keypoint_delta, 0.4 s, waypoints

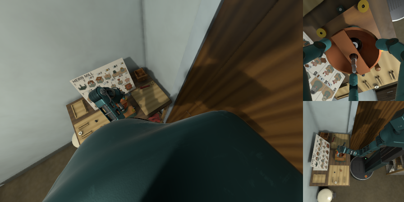R -229 653 308, -1 100 -1, -42 -1 -91, 90, tips 0 -53 153, 46 26 152, -47 27 152. Base. Camera 1643, 0 89 45, 100 0 0

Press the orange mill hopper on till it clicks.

R498497499501498498505500506t500500500i501501502m502499502 B500500500
